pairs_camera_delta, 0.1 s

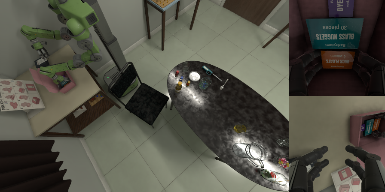R -1043 -418 1278, 13 70 70, 45 59 -68, 39, tips 18 -27 146, 18 28 147, -18 28 146, -18 -28 147. L -835 -115 1301, 21 44 87, 78 -62 12, 74, tips 19 47 147, 18 -43 147, -18 -43 147, -18 47 147. Base. Camera 1092, -13 -34 -93

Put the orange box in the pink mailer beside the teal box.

R: position x=+5 y=+0 z=-7 rotation rx=-1.4 ry=+7.3 rz=+9.3 index index_x=+0 index_y=+0 index_z=+0 middle middle_x=+0 middle_y=+0 middle_z=+0 ring ring_x=+0 ring_y=+0 ring_z=+1 | L: position x=-2 y=-4 z=-11 grip=+11 thumb thumb_x=+0 thumb_y=+5 thumb_z=+0 index index_x=+0 index_y=-7 index_z=+0 middle middle_x=+0 middle_y=-7 middle_z=+0 ring ring_x=+0 ring_y=+5 ring_z=+0 | base forward=+0 left=+0 turn_left=+0.0
